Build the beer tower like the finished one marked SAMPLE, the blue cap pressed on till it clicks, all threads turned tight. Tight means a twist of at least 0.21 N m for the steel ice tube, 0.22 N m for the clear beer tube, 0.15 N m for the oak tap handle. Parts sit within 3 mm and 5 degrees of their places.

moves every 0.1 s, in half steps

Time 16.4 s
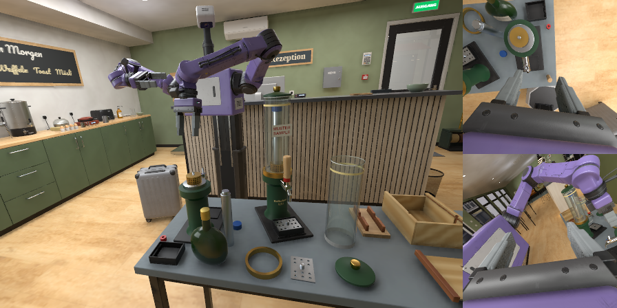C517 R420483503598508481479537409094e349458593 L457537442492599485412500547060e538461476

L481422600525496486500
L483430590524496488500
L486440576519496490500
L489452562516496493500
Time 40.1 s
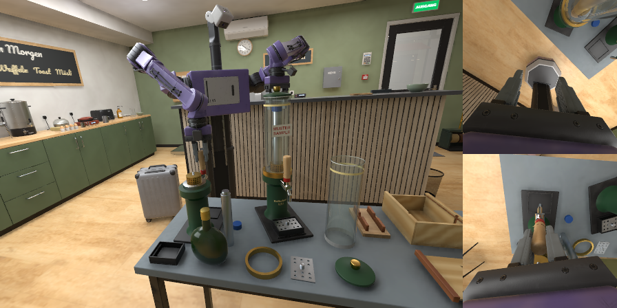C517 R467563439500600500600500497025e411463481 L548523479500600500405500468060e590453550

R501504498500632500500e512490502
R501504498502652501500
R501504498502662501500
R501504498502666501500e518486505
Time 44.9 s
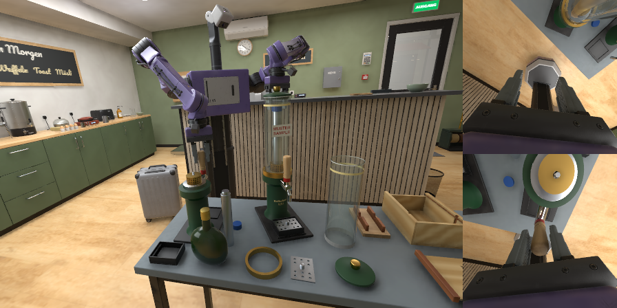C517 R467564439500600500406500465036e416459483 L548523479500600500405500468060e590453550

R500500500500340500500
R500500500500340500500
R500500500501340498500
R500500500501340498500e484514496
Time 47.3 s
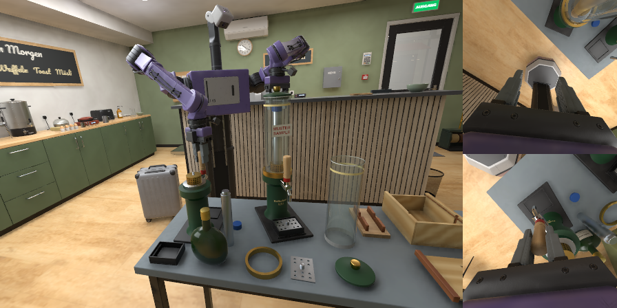C517 R467564438500600500574500433025e410465481 L548523479500600500405500468060e590453550

R500500500502660501500
R500500500502660501500
R500500500502660501500
R500500500502660501500e516484504
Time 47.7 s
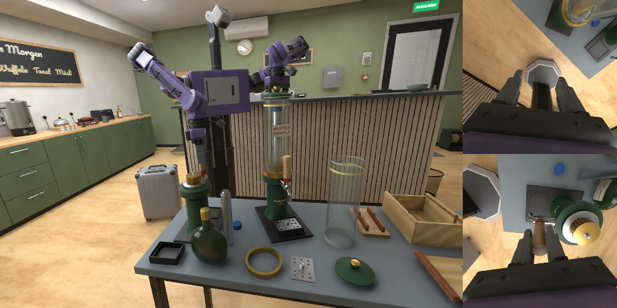C517 R467564438500600500498500400025e411463481 L548523479500600500405500468060e590453550

R500500500502660501500
R500500500502660501500
R500500500502660501500
R500500500502662501500e523482507
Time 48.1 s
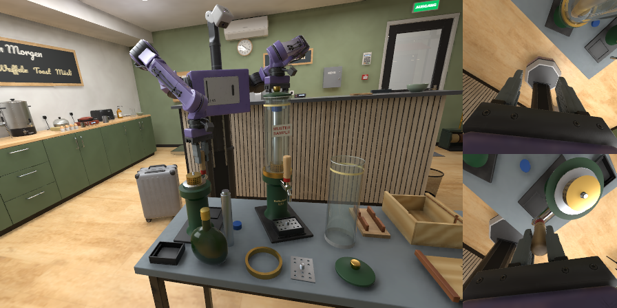C517 R467564438500600499424500435025e414461482 L548523479500600500405500468060e590453550

R500500500502662501500
R500500500502662501500
R500500500502660501500
R500500500500660500500e529480509
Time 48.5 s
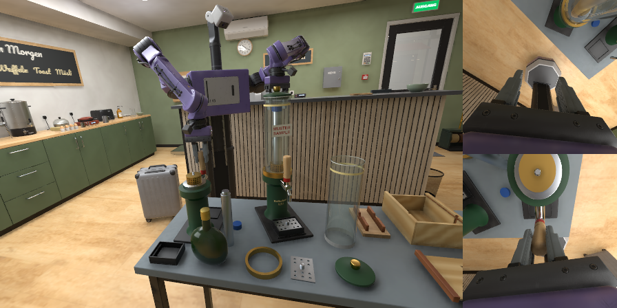C517 R467564439500600500400500505025e418458483 L548523479500600500405500468060e590453550

R500500500500660500500
R500500500502660501500
R500500500502660501500
R500500500502660501500e541480511
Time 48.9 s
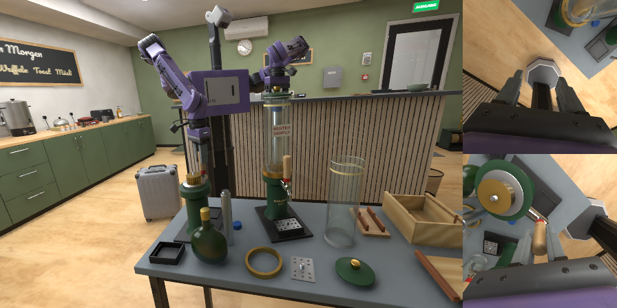C517 R468564439500600500446500584025e422455484 L548523479500600500405500468060e590453550

R500500500502660501500
R500500500502658501500
R500500500501638503500
R500500500502612501500
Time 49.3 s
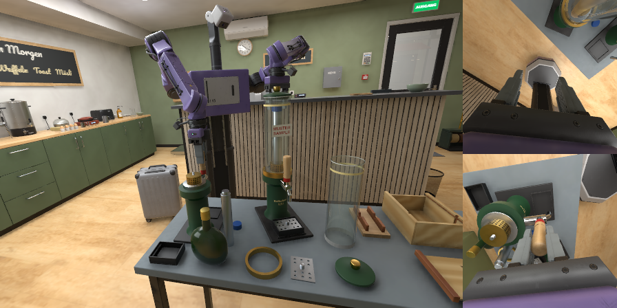C517 R467564439500600500523500597025e428452486 L548523479500600500405500468060e590453550

R500498500502574501500
hold
hold
hold
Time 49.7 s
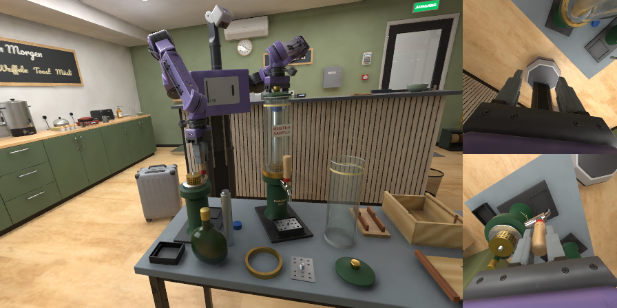C517 R467564439500600500546500589025e431451487 L548523479500600500405500468060e590453550

hold
hold
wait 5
R500496500502500501511
hold
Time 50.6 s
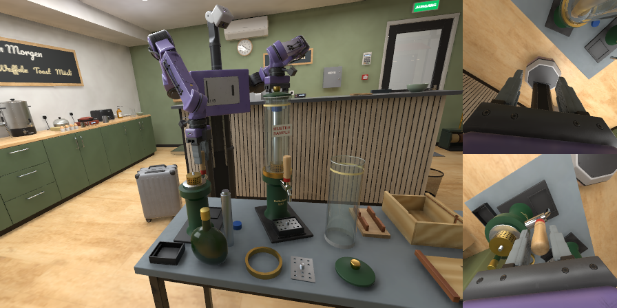C517 R468564438500600500546500589035e431451487 L548523479500600500405500468060e590453550

hold
R500500500500500500500
R500502500500484500500
R500500500500458500500
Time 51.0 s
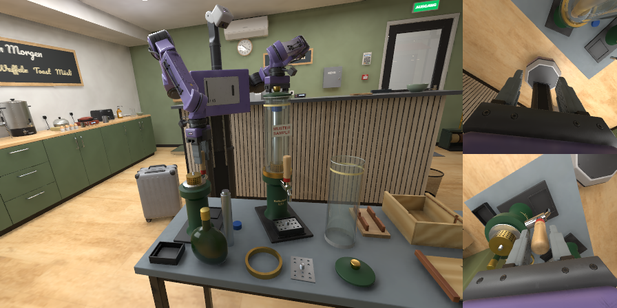C517 R468564438500600500543500590036e431451487 L548523479500600500405500468060e590453550

R501500503500422500500e481506493
R500500500500386500500
R499500502500362500500
R500500500500348500500
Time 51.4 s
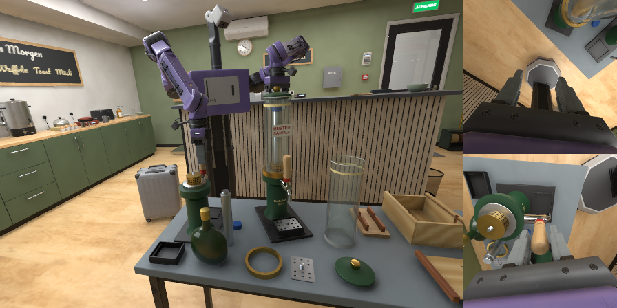C517 R468564439499600500497500600036e427453486 L548523479500600500405500468060e590453550

R500500500499344497500e461518489
R500500500499342497500
R500500500498340499500
R500500500498340499500
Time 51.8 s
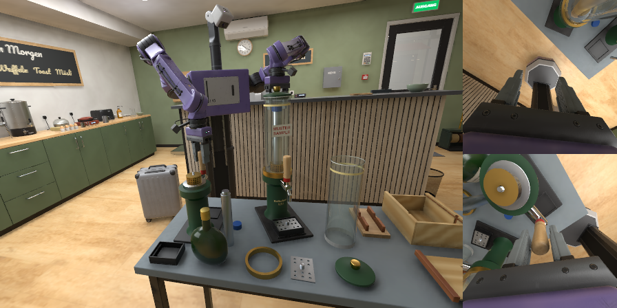C517 R468564439500600500424500565036e421456484 L548523479500600500405500468060e590453550

R500500500498340499500
R500500500500342500500e475518493
R500500500500342500500
R500500500500340500500
